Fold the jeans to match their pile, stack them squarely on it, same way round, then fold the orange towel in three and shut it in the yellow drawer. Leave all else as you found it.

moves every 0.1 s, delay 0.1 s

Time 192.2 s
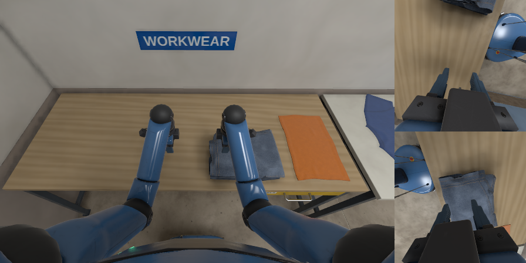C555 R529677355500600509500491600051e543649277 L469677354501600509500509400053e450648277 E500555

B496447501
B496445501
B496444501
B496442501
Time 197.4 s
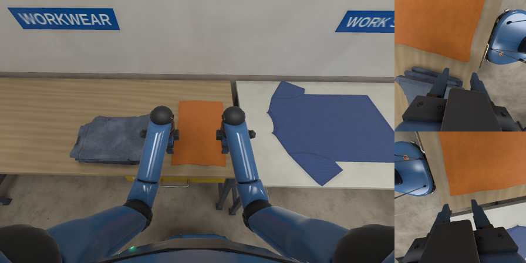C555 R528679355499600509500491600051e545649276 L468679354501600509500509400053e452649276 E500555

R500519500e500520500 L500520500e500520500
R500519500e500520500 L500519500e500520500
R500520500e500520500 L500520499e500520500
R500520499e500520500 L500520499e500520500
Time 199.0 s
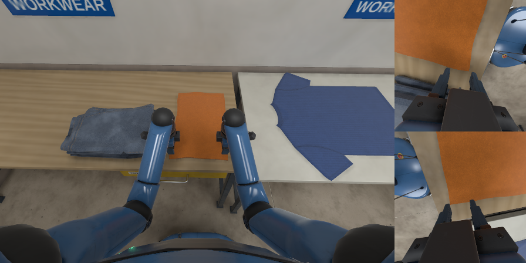C555 R529683353500600509500491600045e546650274 L469683354500600509500509400049e452649275 E500555

R501519495 L503519497
R501519495 L503519497
R501518495500501500500 L504518497
R501514497 L503515497
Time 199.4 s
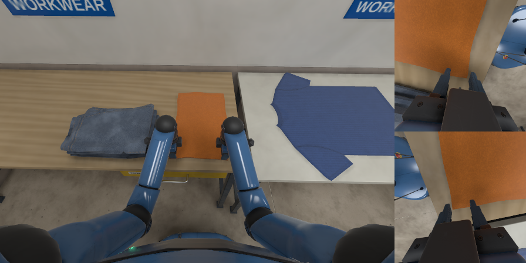C555 R529690352500600509501491600045e546651271 L471690353500600508499508400046e452650272 E500555

R500510497 L502511498
R500506498
L500501500
hold
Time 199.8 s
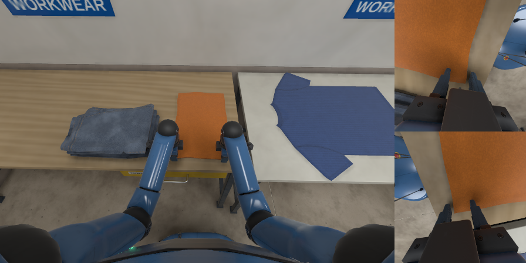C555 R529694351500600509501491600045e547651269 L471694352501600509499509400046e451651271 E500555

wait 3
R500500500 L500501500
R500501500
L500501500
L500501500
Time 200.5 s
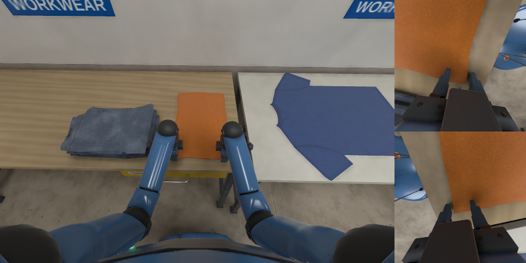C555 R529694351500600509501491600045e547651269 L471695352501600509499509400046e451651271 E500555

R500501500 L500501500
hold
L500501500
R500501500 L500502500
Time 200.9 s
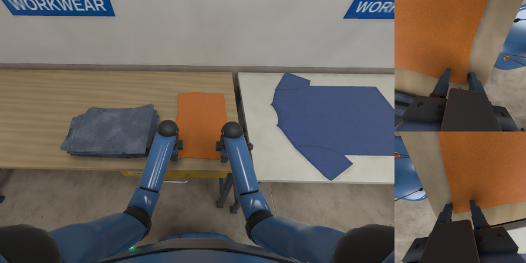C555 R529695351500600509501491600045e547651269 L471695352501600509499509400046e451651271 E500555

L500502500
R500501500 L500502499
hold
R500501500 L500501500
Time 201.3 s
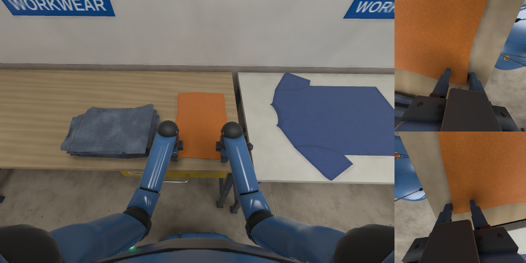C555 R529695351500600509501491600045e547651269 L471696352501600509499509400046e451651271 E500555

hold
L500501500
R500501500 L500501500
L500501500
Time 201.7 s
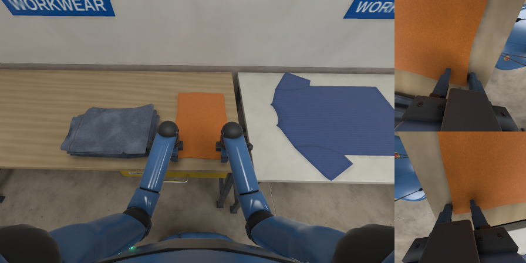C555 R529696351500600509501491600045e547651269 L471696352501600509499509400046e451651271 E500555

L500501500
hold
R500501500 L500502500
hold
hold
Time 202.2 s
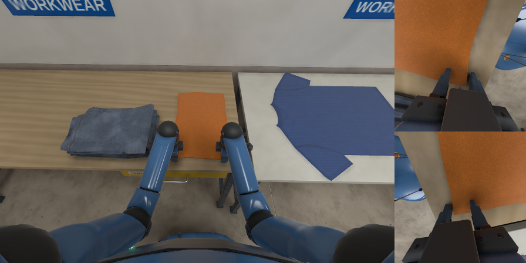C555 R529696351500600509501491600045e547651269 L471696352500600508499508400046e451651271 E500555

hold
R500500501500500499496 L500502501500500500496
R500501502 L500502502
R500501503 L500501503
R500501504 L500501505
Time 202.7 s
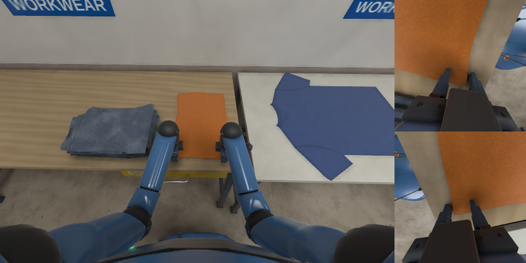C555 R529696352501600509501491600046e547651270 L471696353500600508499508400043e452651272 E500555

R500501504500500500496 L500501504500500500496
L500502502
R500501500500500500496 L500502500500500500496
hold
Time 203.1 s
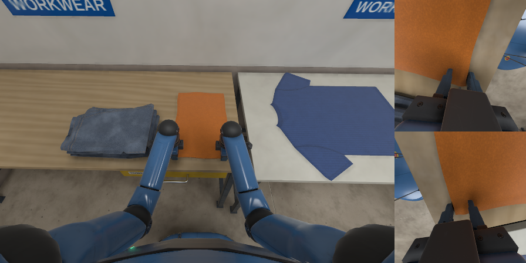C555 R529696353500600509501491600033e547651270 L471697354500600508499508400034e452650272 E500555

R500501500500500500497 L500502500500500500497
hold
hold
R500501501499500500496 L500502500500501500496
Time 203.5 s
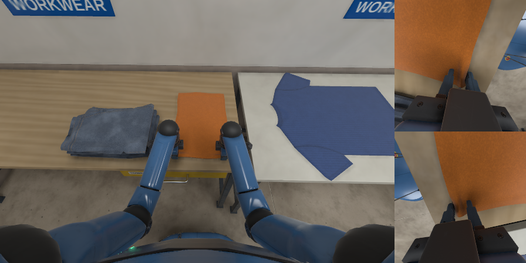C555 R529696353500600509501491600031e547651270 L471697354500600509499509400031e452650272 E500555

R500502502 L500502501
R500502503500500500496 L500502502499500500496
R500502504 L500503503
R500502503500500500496 L500503503500500500496
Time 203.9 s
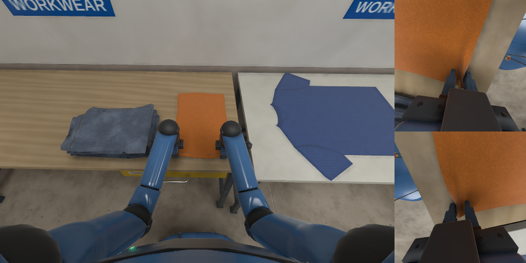C555 R529696354501600509501491600022e547651271 L472697355500600509499509400023e452650273 E500555

hold
R500502501499500500497 L499503500499500500497
hold
hold
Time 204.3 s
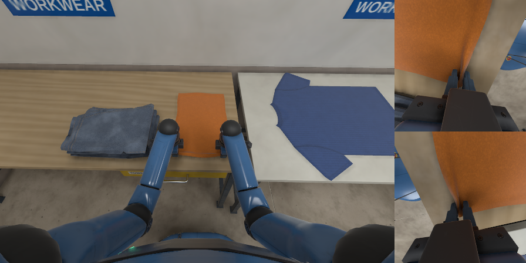C555 R529696354501600509501491600016e546651272 L471697355500600509499509400016e452650274 E500555

R501502500500500500496 L500503500499500500496
R501502501 L500502501
R500502502499500500497 L500502501499500500497
R500502504 L500503503
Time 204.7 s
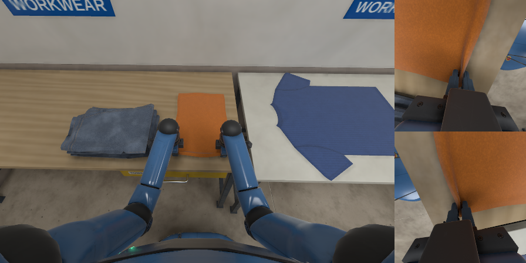C555 R529696354500600509501491600010e547651272 L472696356500600509499509400011e452650274 E500555

R500502504500500500497 L500503503500500500497
hold
L499503501
hold
R501502501499500500497 L500503501499500500497
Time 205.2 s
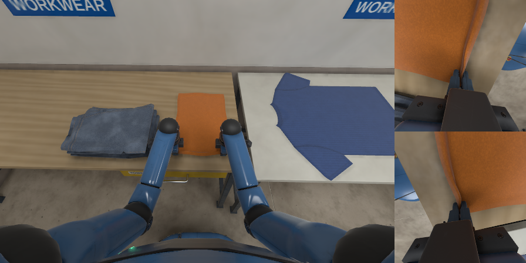C555 R529696355500600509501491600007e546650273 L472696357500600509499509400010e452650275 E500555

R501503501
hold
hold
R501501499501500500500 L499500500501500501500
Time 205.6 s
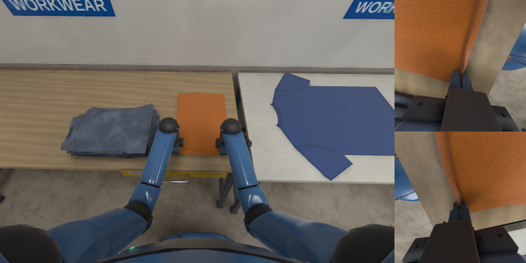C555 R529696356500600509501491600005e546650274 L472696357501600509499509400008e452649275 E500555

R501498499502500500506 L499497499
R501496499 L500496498502500500500
R501495498502500499500 L500494498502501500500
R500494498 L500493498502501500497
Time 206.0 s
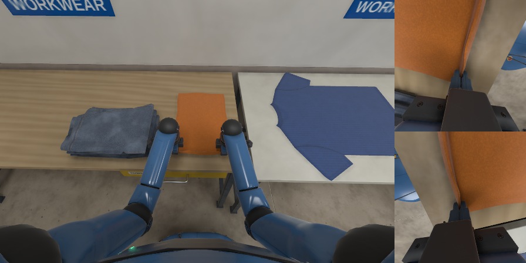C555 R530694354500599511501489599005e547651271 L471695356500599512499512401006e452650272 E500555

R500493498502500500500 L500493497502500500500
L500496498
hold
L500500501500500500506
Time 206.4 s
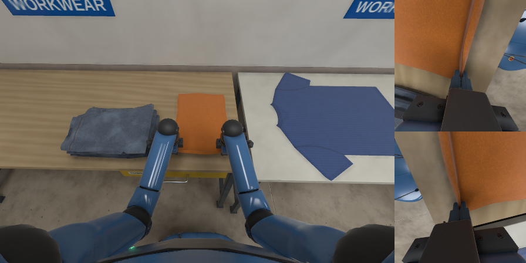C555 R530692354500599513501487599005e547651270 L471692355500599513498513401005e452650271 E500555

hold
L499499500
hold
hold
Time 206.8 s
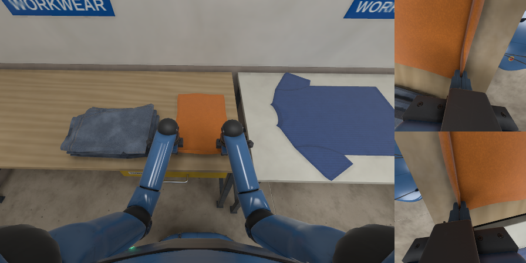C555 R530693354500599513501487599005e547651270 L471692355500599513498513401005e452650271 E500555

hold
hold
R500500492501500500500 L500500492501500500500
R499499482 L500500482
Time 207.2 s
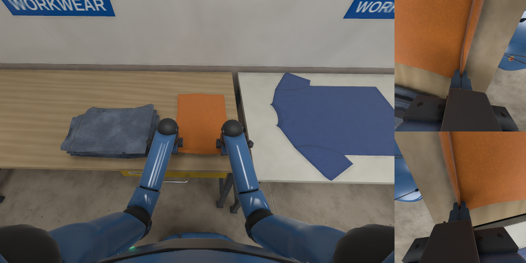C555 R530693352500599514501486599005e547652268 L471692354500599514498514401005e451651270 E500555

R499499473502500500500 L499500473502500500500
R499499468503500500500 L499499468502500500500
R499500468 L499500468502500500500
R499500472502500500500 L499500471502500501500
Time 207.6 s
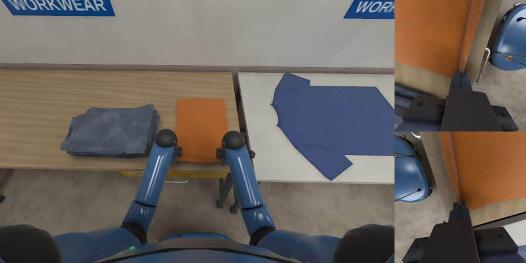C555 R529692342500599517501483599005e549654259 L471692343500599516498516401005e449653261 E500555

R500500476502501500500 L499500475502500500500
R500500479502501500500 L499500479502500500500
R499500482502500500500 L499500482502500500500
R499500484502500500500 L499500484503500500500
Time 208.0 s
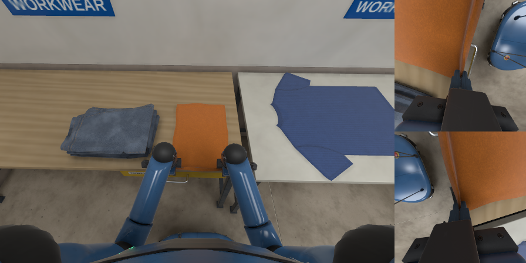C555 R529692331500598520502480598005e552655245 L471692331500598520498520402005e445655246 E500555

R500499487502500500500 L500500488
R500499491503500500500 L500500491502500500500
R500499495 L500499495502500500500
R500497498501500499500 L500497498
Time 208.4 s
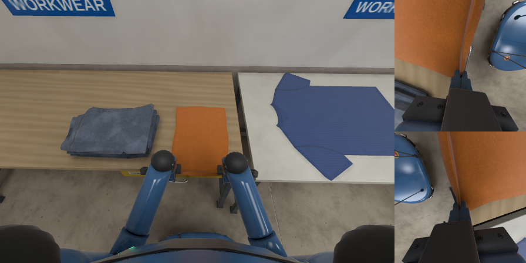C555 R529692326500597524502476597005e554655239 L471692327500597523498523403005e443655241 E500555

R500488501 L500488501
R500480503499500500500 L500480503
R500479506 L500479506499500500500
R501482509498500500500 L500482508498500500500
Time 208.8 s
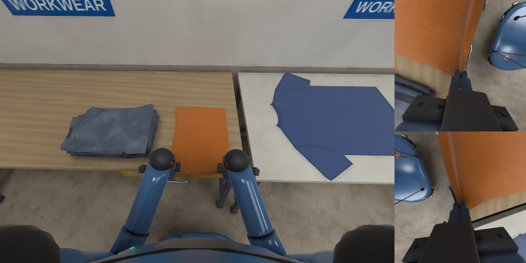C555 R529686327500597523502477597005e554655241 L471686328500597523498523403005e444655243 E500555

R501487509 L501486509498500500500
R501491508 L501491509
R501495505 L500496505
hold
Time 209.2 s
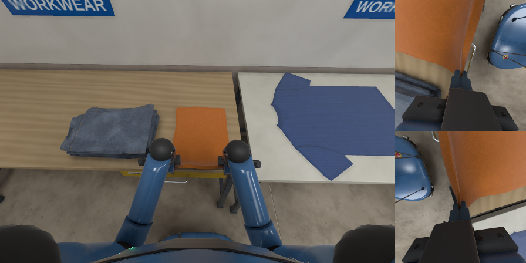C555 R529681331500598522502478598005e551655247 L471681332500598521498521402005e446655249 E500555

hold
hold
hold
B502500500
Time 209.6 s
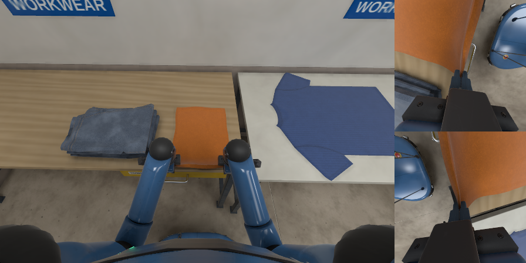C555 R529681331500598522502478598005e551655248 L471681332500598521498521402005e447655250 E500555

B507500500
B515499500
B522499501
B528499501
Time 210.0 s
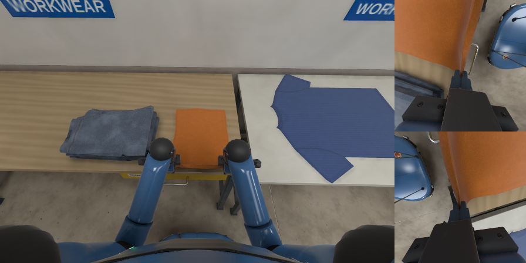C555 R529680331500598522502478598005e551655248 L471681332500598522498522402005e447655250 E500555

B533499501
B536498501
B536498501
B535499501
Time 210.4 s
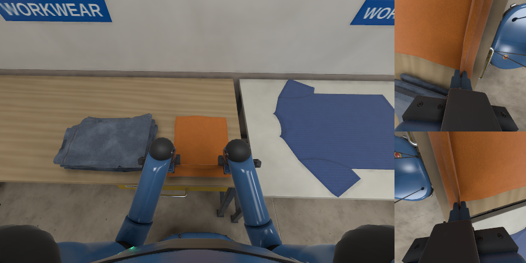C555 R529681331500598521502479598005e551655248 L471681332500598521498521402005e447655249 E500555

B532499501
B527499501
B521499500
R500499498 B515499500
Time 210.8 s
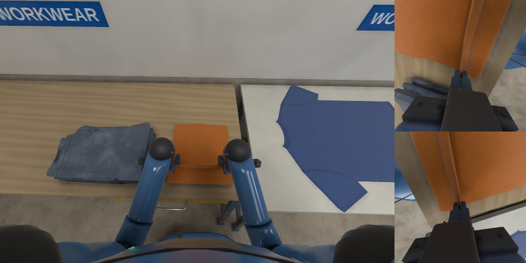C555 R529681330500598521502479598005e551655247 L471681331500598521498521402005e447655249 E500555

hold
hold
hold
hold
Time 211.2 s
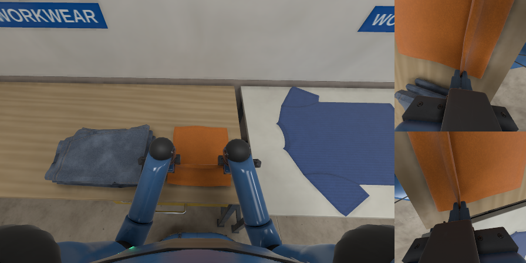C555 R529681331500598521502479598005e551655248 L471681332500598521498521402005e446655250 E500555

hold
hold
hold
hold
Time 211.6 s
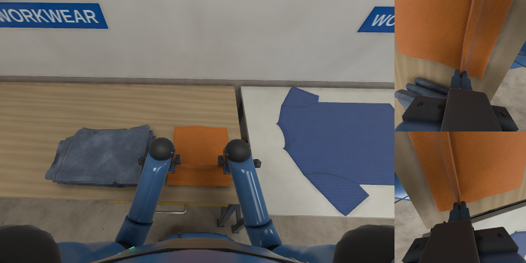C555 R529681331500598521502479598005e551655248 L471681332500598521498521402005e446655249 E500555

hold
hold
R500501503499500500500 L500501503499500500500
R501503507497500500500 L501503508497500500500
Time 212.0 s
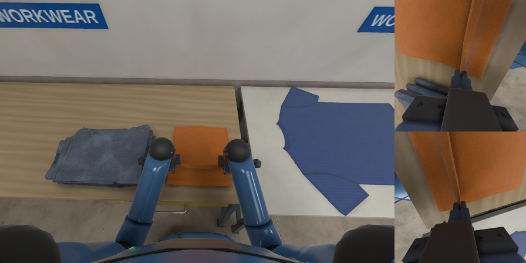C555 R529681331500598521502479598005e551655248 L471681332500598521498521402005e447655250 E500555

R502505511495500500500 L502505512496500500500
R502507514495500500500 L502507513495500500500
R502509513494500500500 L502508513494500500500
R502510512494500500500 L501509512493500500500
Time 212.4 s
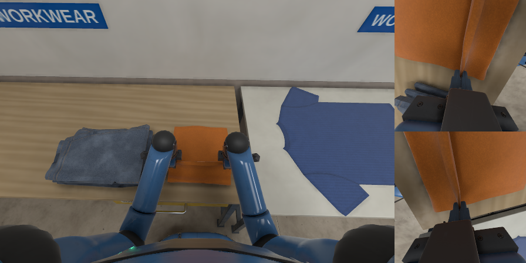C555 R530684336500599513502487599005e549654256 L472684337500599513498513401005e449654258 E500555

R502510511493500500500 L501510511493500500500
R501510510491500500500 L501511510492500500500
R501512509490500500500 L501512509491500500500
R501513508491500500500 L500512508490500501500
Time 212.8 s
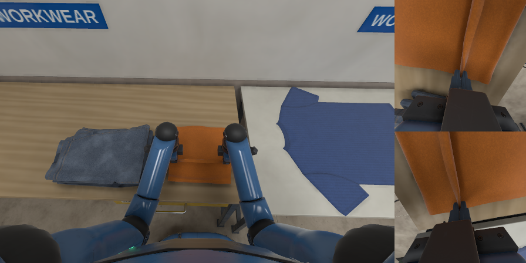C555 R530689341500600500502500600005e547652266 L472689342500600501498501400005e451652268 E500555

R500511505493500500500 L500511506492500501500
R500508503495500500500 L500508503495500500500
R501503501497500500500
L500500499499500500500
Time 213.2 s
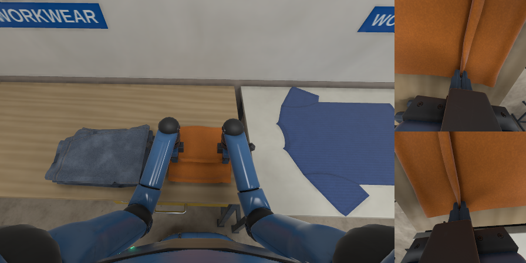C555 R530693343500600492502508600005e547651270 L472693344500600492498492400005e452650272 E500555

R500499500
L500500500
hold
hold
L500500500
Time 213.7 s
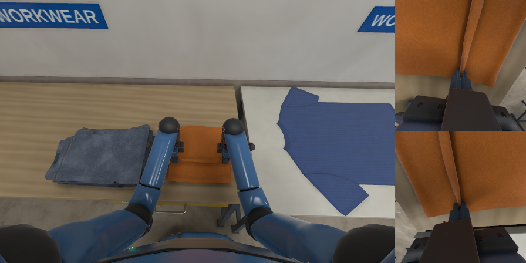C555 R530693343500600491502509600005e547651271 L472693344500600492498492400005e452650273 E500555

L500500501
hold
hold
hold
R500502503501500500540 L500502502500500500540
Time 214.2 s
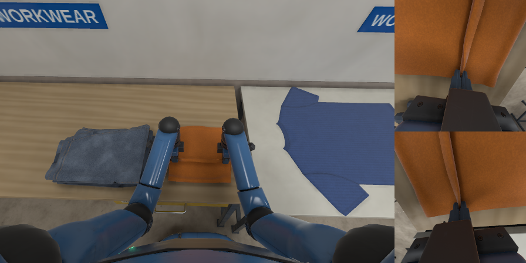C555 R530693343500600491502509600005e547651271 L472693344500600492498492400005e452650273 E500555

R500504506501500501540 L500503505501500500540
R501503511502500501540 L500503510502500500540
R501502515503500500538 L500502514503500500500
R500501516503500500500 L500501516503500500500
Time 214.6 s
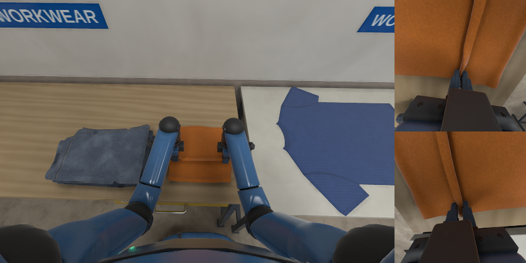C555 R531694346499600493502507600022e547650273 L472694347500600493498493400014e453649275 E500555

R500501516503500500500 L500501516503500500500
R501500516 L500499516
R501500516 L501499516
R501499516501500500500 L501500517501500499500
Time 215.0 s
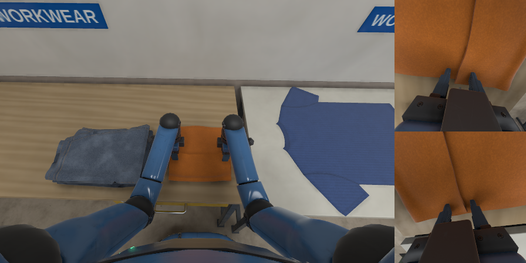C555 R531695353499600497502503600046e546649277 L472695354500600497498497400045e453648279 E500555

R501500516502500500500 L501500516502500499500
R501500516 L501499516
R501499515501501500500 L501500515
R501499516 L501499515501500500500
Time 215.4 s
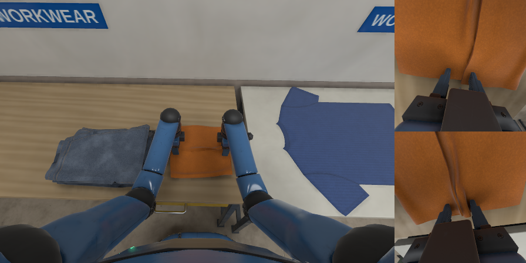C555 R531695361499600498502502600046e545646284 L473694362501600498498498400045e454644286 E500555

R501499515501500500500 L501499515
R501497514 L501497515501500500500
R501495514 L500495514
R501493514 L500493514
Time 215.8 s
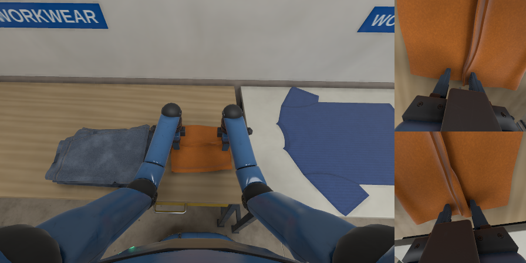C555 R532694366499600499502501600046e545643288 L473694368500600499498499400045e455642290 E500555

R501492514 L500491514
R501491513 L501491513
R501490514 L501491513
R501491513 L501491514
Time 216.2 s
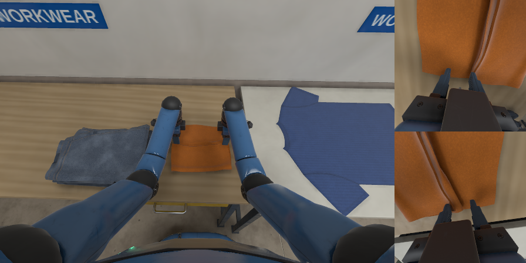C555 R532691373499600499502501600046e545640294 L473691374500600499498499400045e456638296 E500555

R501492514 L501492514
R501494514499500500500 L501493514499500500500
R501494513498500500500 L500494514498500500500
R501494513497500500500 L500495514497500500500
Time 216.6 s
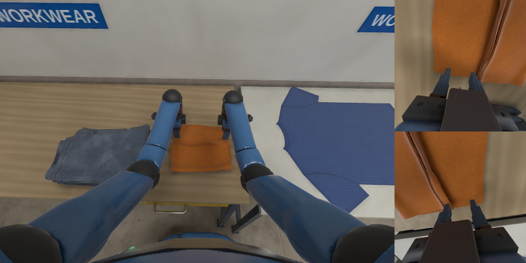C555 R532688379499600499502501600046e544635301 L473687380500600499498499400045e457633303 E500555

R501495514497500500500 L501495513497500500500
R501495514497500500500 L501495514497500501500
R501495513497500500500 L501495514497500501500
R501496511498500500500 L501496511498500500500
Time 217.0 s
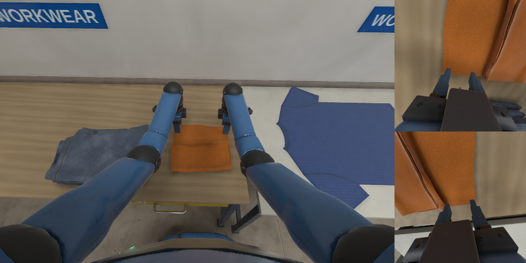C555 R533685385499600494502506600046e544628309 L474686386500600494498494400045e458624311 E500555

R500497507499500500500 L500497508499500500500
R500498503 L500498504499500500500
R500499501500500500500
hold
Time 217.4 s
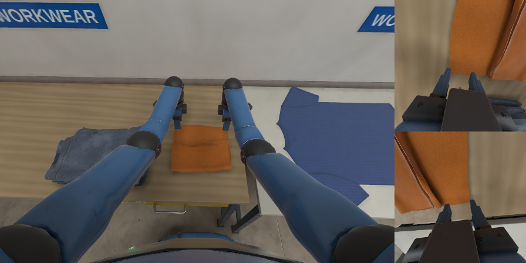C555 R533684388499600491502509600046e544622314 L474684390500600491498491400045e459616317 E500555

hold
hold
hold
L499500499
hold
